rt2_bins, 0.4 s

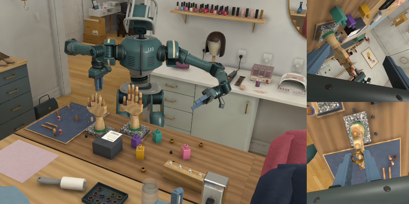R 515 -230 293, 0 -1 -100, 87 -49 0, 21. L 546 305 211, 37 -85 -38, 72 0 70, 100. Base. Camera 2016 -13 960, -89 5 -45, 4 100 3

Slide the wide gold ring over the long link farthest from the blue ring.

0 130 130 122 128 128 128 254 128 128 128 128 128 128 24 128 128 128
